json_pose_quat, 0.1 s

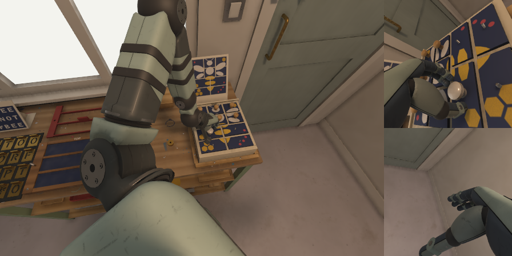R 430 -356 359, 0 0 -100, 100 0 0, 81, tips 13 -10 103, 18 89 104, 3 90 105, -11 90 102. L 407 264 103, 0 0 -100, -100 3 0, 40, tips 13 -13 104, 20 -65 105, 6 -65 105, -8 -34 55. Base. Head 47 58. Camera 101 51 715, 36 38 -85, 73 -69 0
{"right": {"position": [0.430, -0.356, 0.359], "rotation": [0.001, -0.707, -0.707, 0.001], "gripper": 0.081, "thumb": [0.013, -0.010, 0.103], "index": [0.018, 0.089, 0.104], "middle": [0.003, 0.090, 0.105], "ring": [-0.011, 0.090, 0.102]}, "left": {"position": [0.407, 0.264, 0.103], "rotation": [0.001, 0.698, -0.716, -0.001], "gripper": 0.040, "thumb": [0.013, -0.013, 0.104], "index": [0.020, -0.065, 0.105], "middle": [0.006, -0.065, 0.105], "ring": [-0.008, -0.034, 0.055]}, "base": [0.000, 0.000, 0.000], "head": [0.816, 1.019]}

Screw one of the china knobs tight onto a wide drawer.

{"right": {"position": [0.430, -0.357, 0.359], "rotation": [0.001, -0.707, -0.707, 0.000]}, "left": {"position": [0.408, 0.263, 0.103], "rotation": [0.002, 0.780, -0.626, -0.001], "index": [0.020, -0.066, 0.105]}, "head": [0.814, 1.018]}
